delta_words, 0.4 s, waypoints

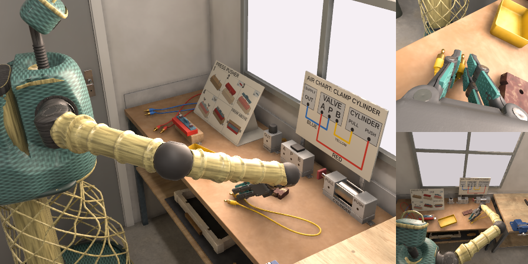R 115 1074 1410, -69 60 40, 51 1 86, 15. Camera 1109, -2 49 87, 100 5 0

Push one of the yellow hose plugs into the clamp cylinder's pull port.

R right 43 up 78 near 16 tipaway 3 cw 26 tipright 2 close 15
